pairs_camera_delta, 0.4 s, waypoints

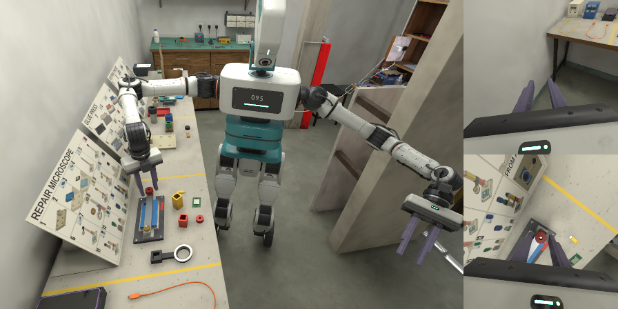R -320 135 922, -5 80 60, 81 -33 49, 42. L 501 286 672, -54 83 -15, -77 -41 48, 35. Base. Camera 1596, 5 -79 -60

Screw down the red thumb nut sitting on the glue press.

R: position x=+0 y=+2 z=+2 rotation rx=+1.3 ry=-22.9 rz=-17.3 | L: position x=+0 y=+0 z=+0 | base forward=+0 left=+0 turn_left=+0.0
